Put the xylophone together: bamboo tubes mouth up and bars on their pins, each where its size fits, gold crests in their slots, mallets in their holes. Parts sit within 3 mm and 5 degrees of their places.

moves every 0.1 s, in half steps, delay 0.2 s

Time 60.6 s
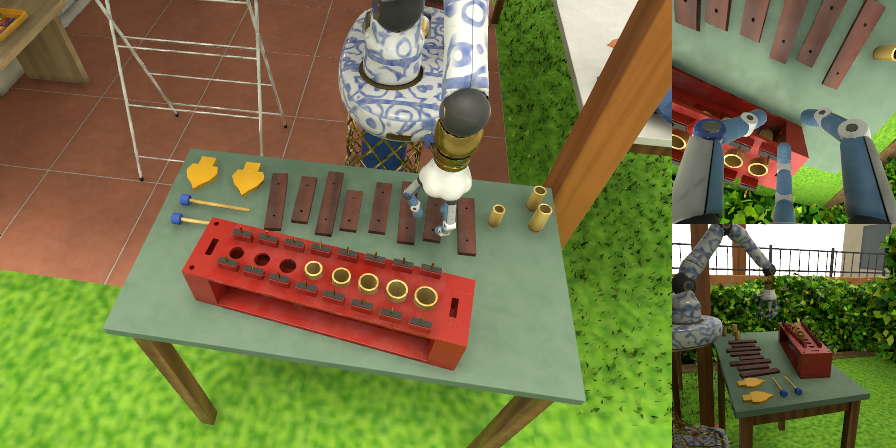C552 R552681398498600499595501469045t500469646i526515647m474516646e548567461

R601512537
R601512537500502498500
R598512539
R598512539500502500500
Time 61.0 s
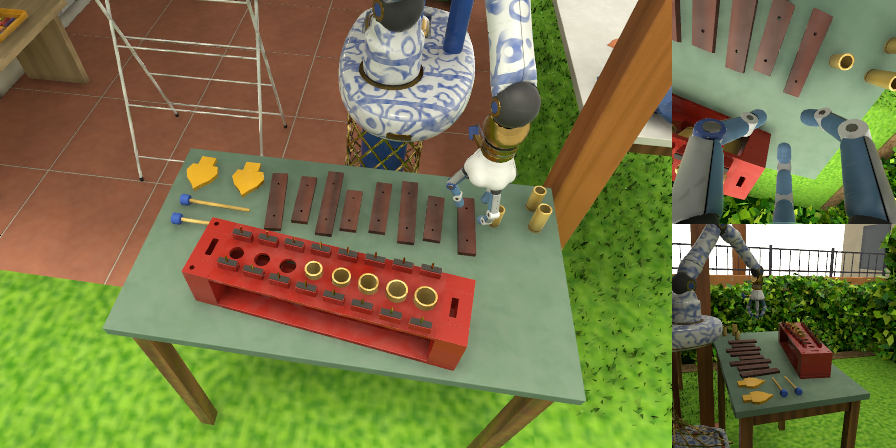C552 R575684406499600500595501468045t500469646i526515647m474516646e559567465

R598512539500502500500
R600514539500502498500
R599520537
R593528534
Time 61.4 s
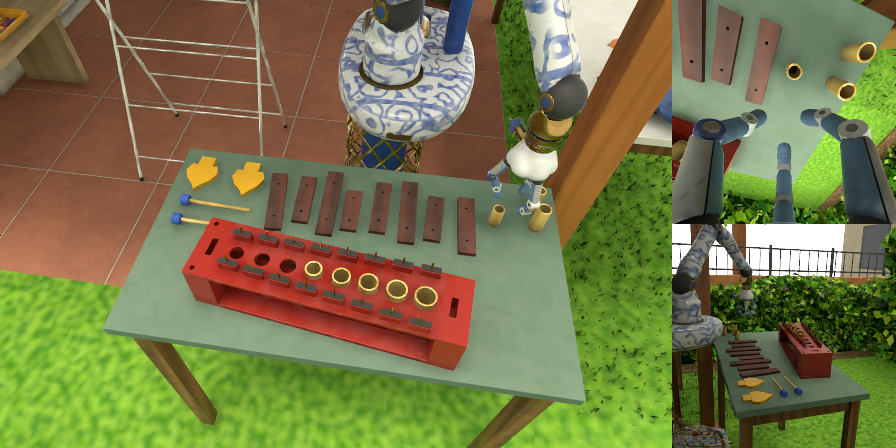C552 R597687415499600499594500466045t500469646i526515647m474516646e569570468

R572542527498502498500
R547554520
R524546511
R509530504
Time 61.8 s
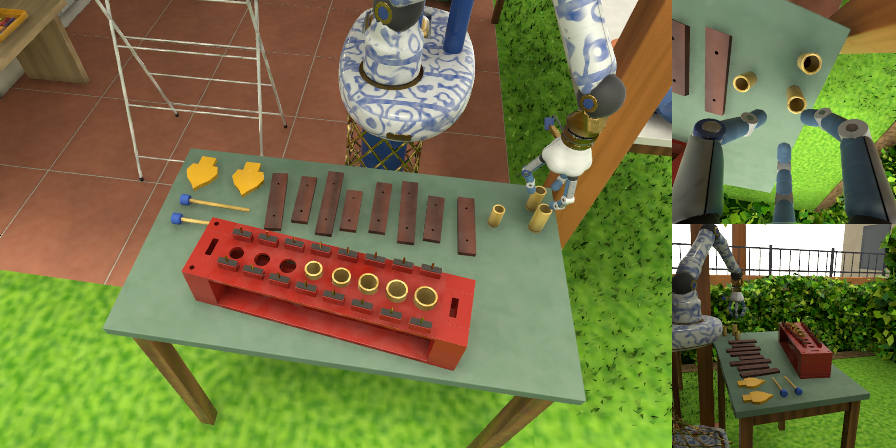C552 R615695422500600499594500465045t500469646i526515647m474516646e579577468

R502514500
hold
hold
hold
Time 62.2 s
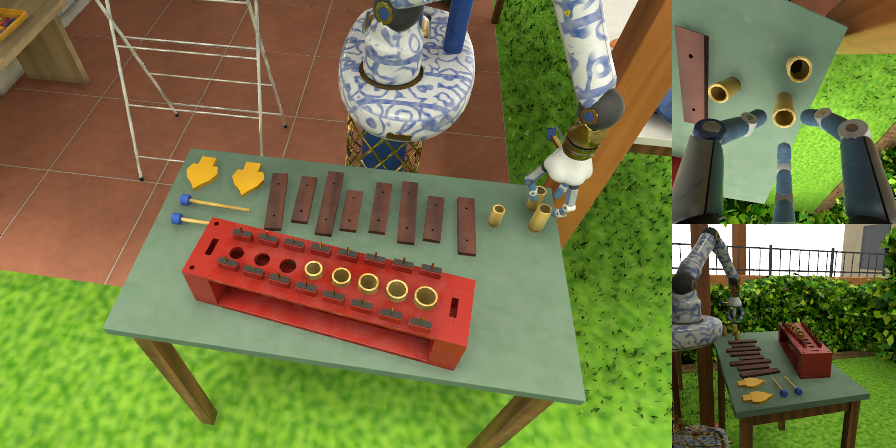C552 R618701422500600499594499465045t500469646i526515647m474516646e581579466

hold
R500506500t500505500i497498500m504498500
R500514500t500503499i495498499m504497499
R500524500t500501500i498499500m501499500e513514497
R500530500t500501500i498499500m502499500
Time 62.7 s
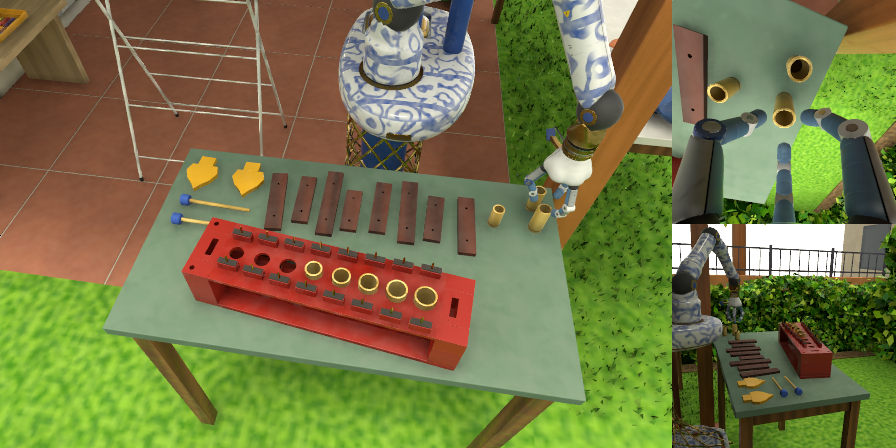C552 R618702422501600499594499465042t500471646i525514647m475515646e581580466

R500526500t500505499i494497498m506497498
R500516500t500499500i499500500m501500500
R500508500t500503499i495497498m505497498
Rt500499501i503501501m497501501
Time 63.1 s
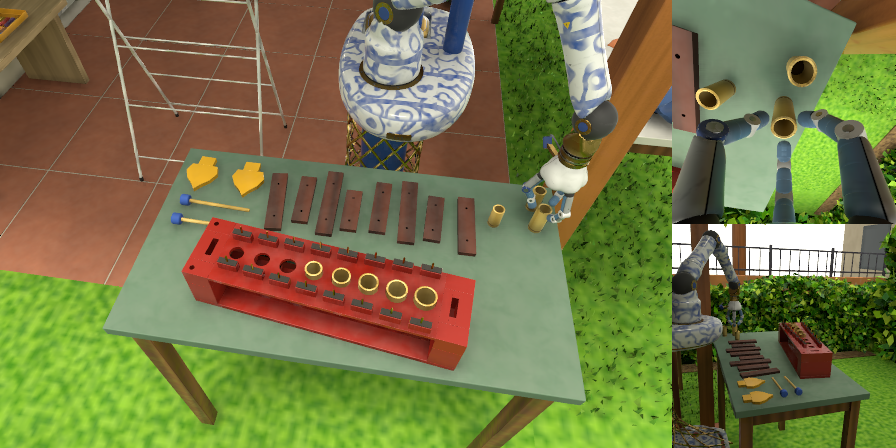C552 R618707422501600499594499465033t500474646i521512646m479512645e584583464

R498500500m498501501
hold
hold
hold
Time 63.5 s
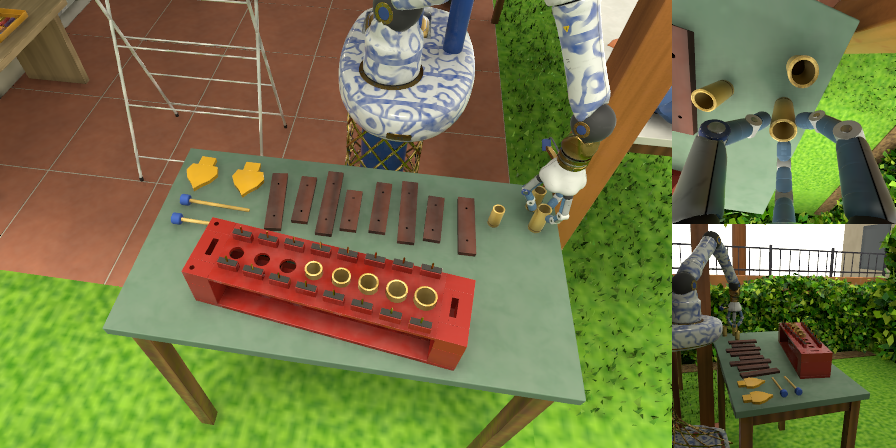C552 R617708422501600499594499465035t500474646i522512646m478513646e584584464

Rt500505500i496498500m504498500
hold
Rt500505500i496498500m504498500
Rt500505500i496498500m504498500
Rt500503499i496498499m503498499
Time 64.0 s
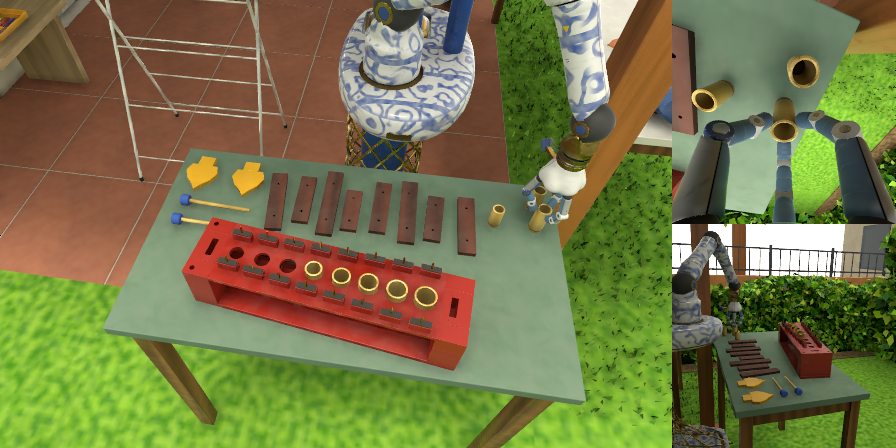C552 R617708422501600499594499465029t500478647i520512647m480512647e584584464

Rt500506497i492495496m508495496
Rt500509495i487492493m512492493
Rm512493494
Ri488494494
hold
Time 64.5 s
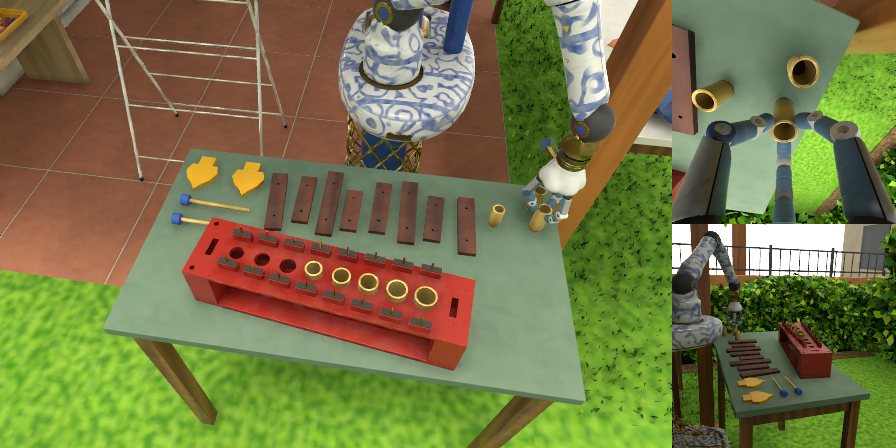C552 R617708422501600499594499465027t500479646i519510646m482510646e584584464

hold
R500488500
R500474500
R492454498
R483436494
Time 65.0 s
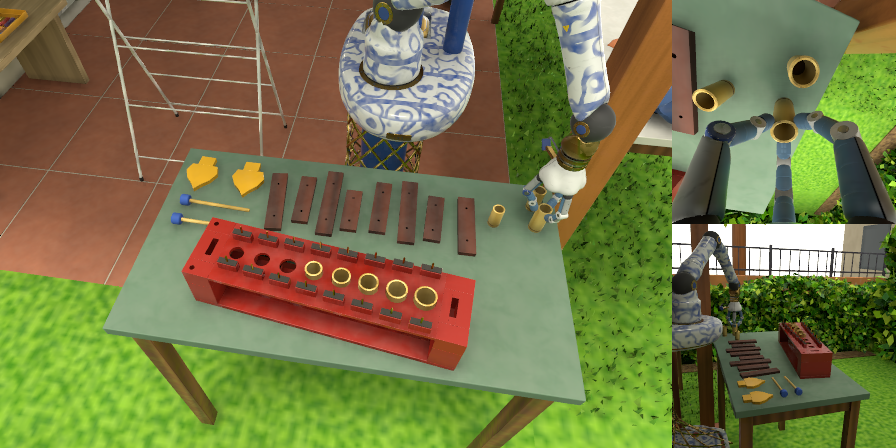C552 R618706422501600499594499465026t500479646i519511646m482510646e583582465

R460430488
R437432481502498502500
R420444473
R410458471
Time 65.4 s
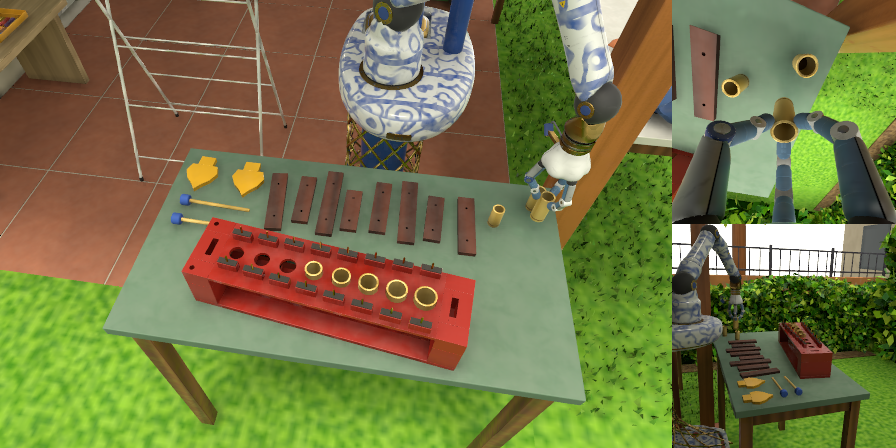C552 R611693420501600499594499465026t500479646i519511646m482510646e574572469

R404468470500498500500
R402474470
R402478470
R403480468502498502500e462488496
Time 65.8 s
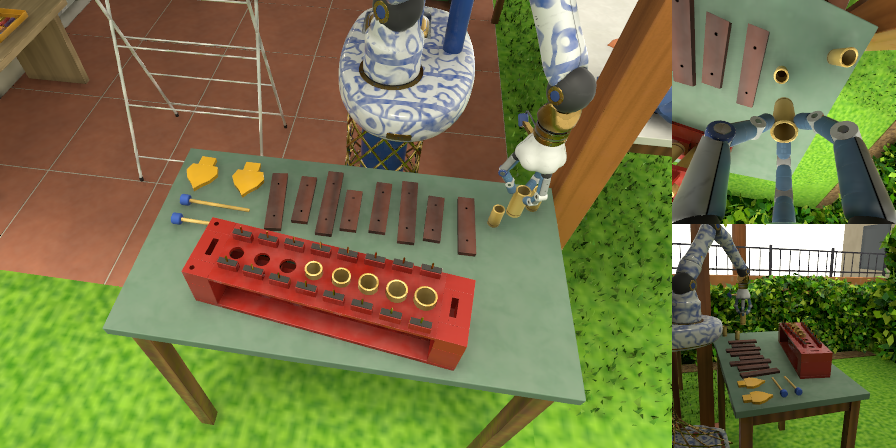C552 R591684414501600499594499467026t500479646i519511646m482510646e561566468

R403478468e464490497
R403478468e462492496
R402478470500498500500
R404478470
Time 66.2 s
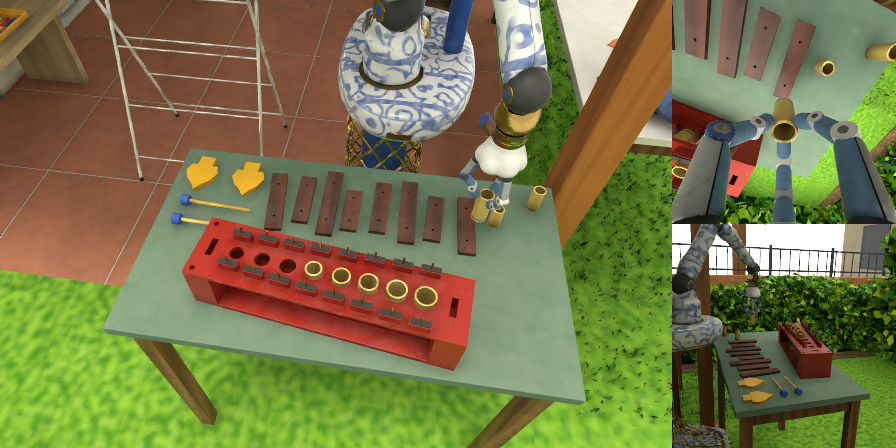C552 R569679407500600499595499467026t500479646i519511646m482510646e552564467

R405480468m512495495
R403480468
R403478468500498502500
R402478470
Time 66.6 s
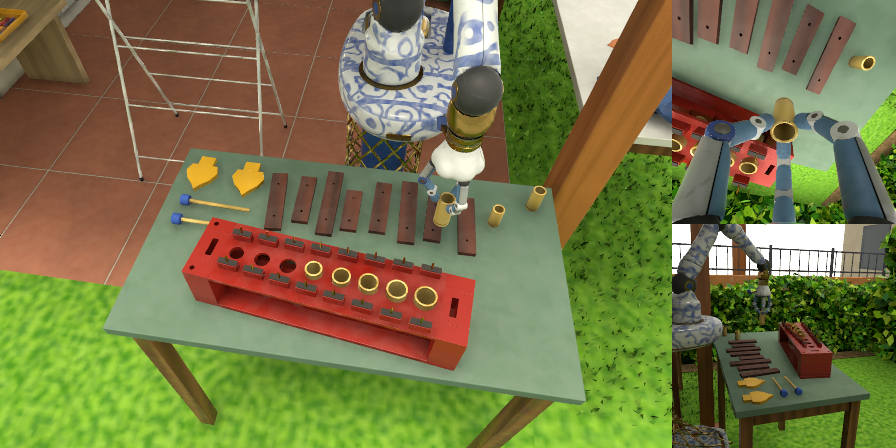C552 R548674400501600499595499468026t500479646i519511646m482511646e543563465

R402480470
R403480468500498500500
R405478468
R403478468500498502500
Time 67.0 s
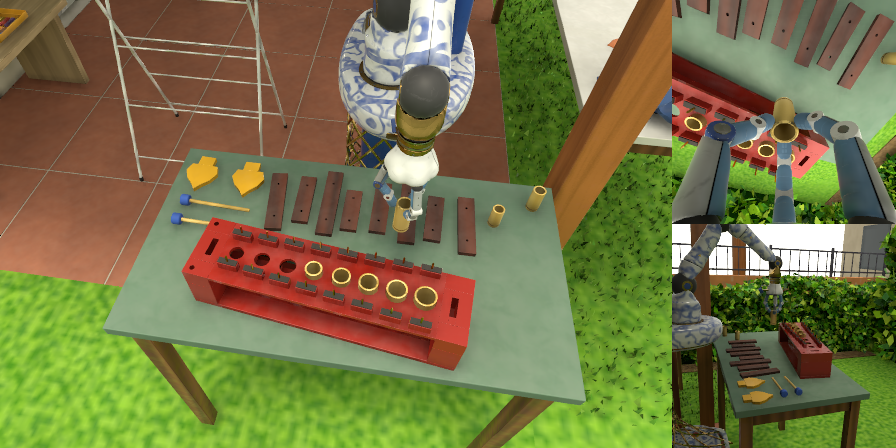C552 R525669393500600500595500470027t500479646i519511646m482511646e535565461

R403478468e469520473
R402480470e467522473
R402484470e459528471
R401490467498498500500e454534468
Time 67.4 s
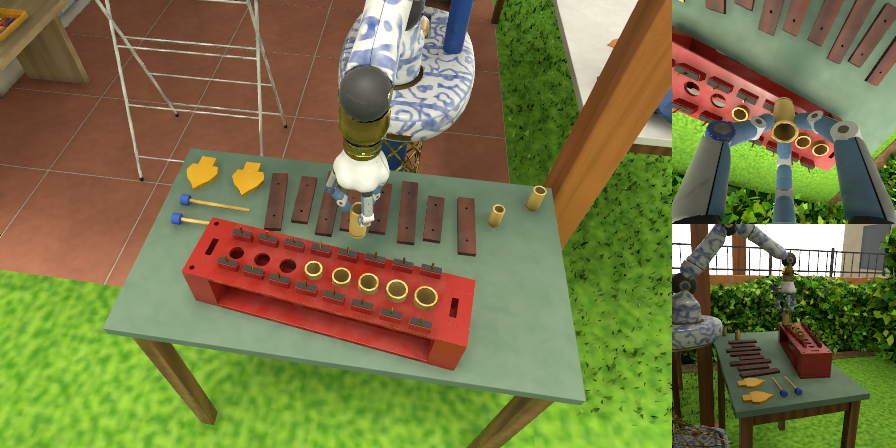C552 R504665386500600500596500471027t500479646i519511646m482511646e527569456

R405510468
R412530474
R437548481
R464558488
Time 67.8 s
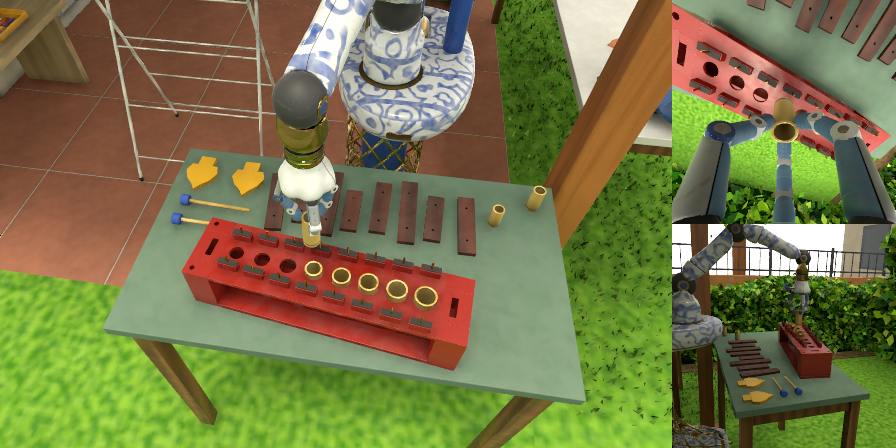C552 R482665379500600500596500472027t500479646i519511646m482511646e516579448

R487548495
R496530499
R500514502
hold
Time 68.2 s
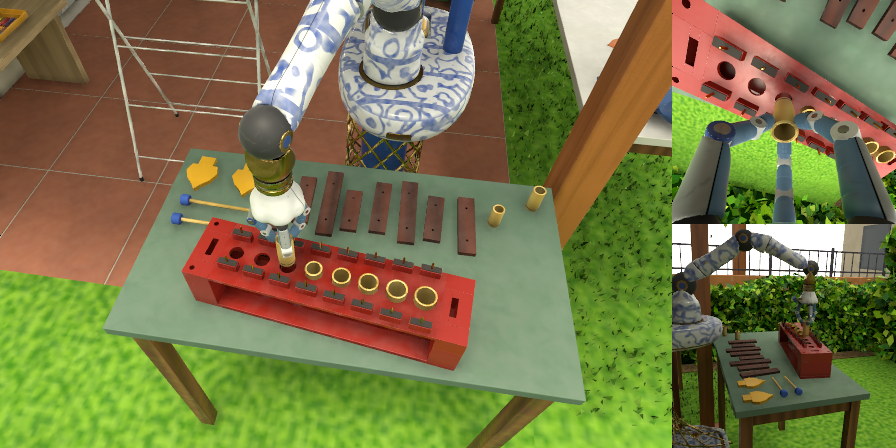C552 R475675377500600500596500472027t500479646i519511646m482511646e512585444

R502500500500498502500
hold
R500498500500500500500
hold
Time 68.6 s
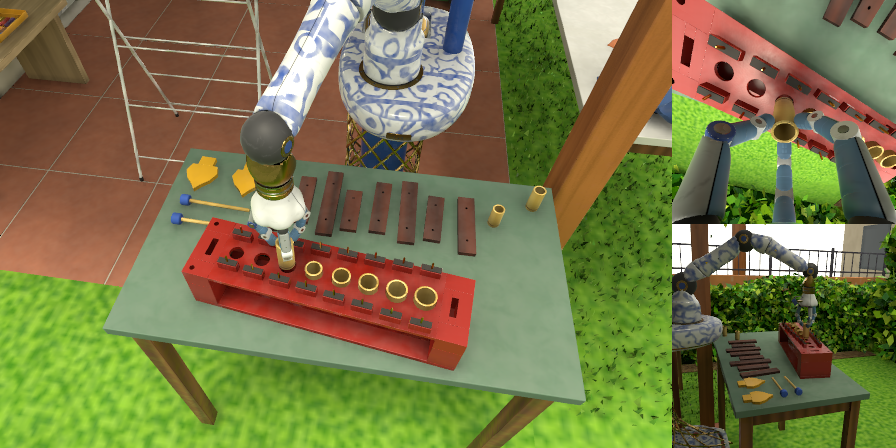C552 R475676377499600499596501473027t500479646i519511646m482511646e513584444

R500500500
hold
hold
R498504502498500498500
R498510502499500496500
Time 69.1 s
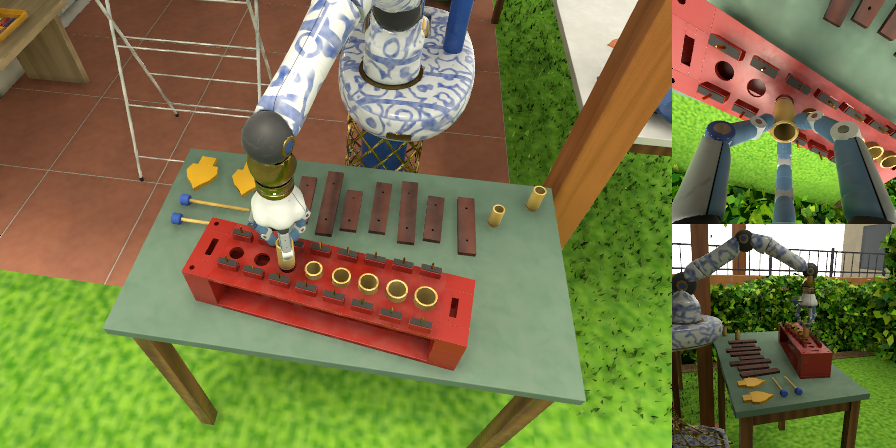C552 R475676377499600499596501472027t500479646i519511646m482511646e513585444

R498514502
R500516500
R502526500
R500538500
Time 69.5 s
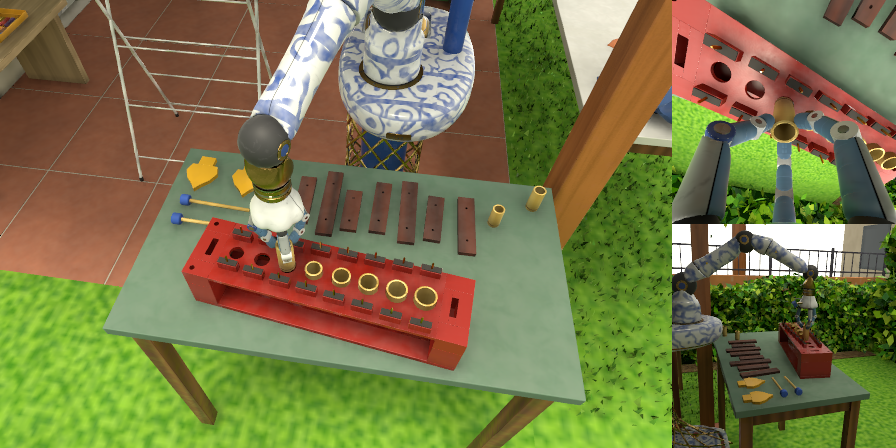C552 R475679377501600499596499472027t500479646i519511646m482511646e511586443

R500542500
R500540500
R500528500
R500516500
